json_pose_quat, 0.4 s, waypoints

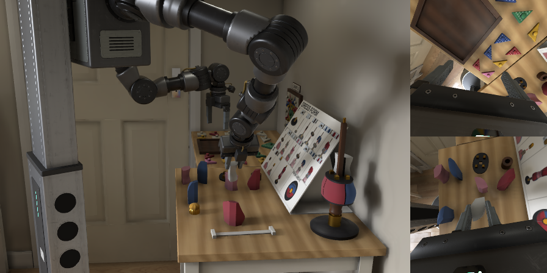R 364 -265 117, 22 54 -81, 93 -38 0, 30. L 570 134 141, 0 0 -100, 0 -100 0, 110. Base. Camera -397 -1294 556, 52 81 -26, 84 -53 1
{"right": {"position": [0.364, -0.265, 0.117], "rotation": [0.170, -0.790, -0.531, -0.256], "gripper": 0.030}, "left": {"position": [0.570, 0.134, 0.141], "rotation": [0.001, 1.000, 0.000, 0.000], "gripper": 0.110}, "base": [0.000, 0.000, 0.000]}

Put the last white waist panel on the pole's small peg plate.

{"right": {"position": [0.379, -0.402, 0.178], "rotation": [0.170, -0.799, -0.517, -0.257], "gripper": 0.025}, "left": {"position": [0.571, 0.134, 0.141]}}
